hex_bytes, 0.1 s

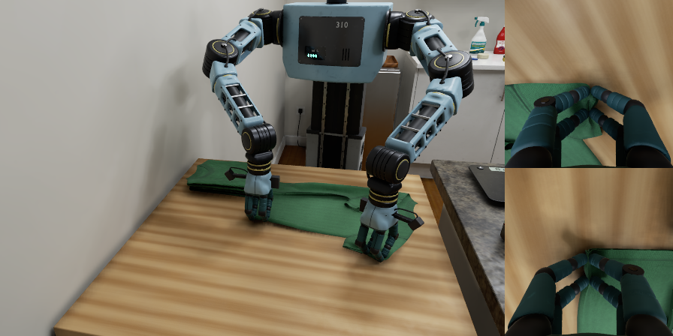R 9 562 892, 0 100 0, 27 0 96, 0, tips 19 -9 129, 19 8 128, -19 8 128, -19 -8 128. L 273 563 732, 0 100 0, -72 0 -69, 0, tips 19 10 128, 19 -6 127, -19 -7 127, -19 8 128. Base. Camera 1425, -1 43 90, 100 2 0

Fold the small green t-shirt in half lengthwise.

800800800800800800FFF8008108048007E87F18007F17F98008008008057FE800800800800FFF8007F480280080F8028008008008007F2803800800800
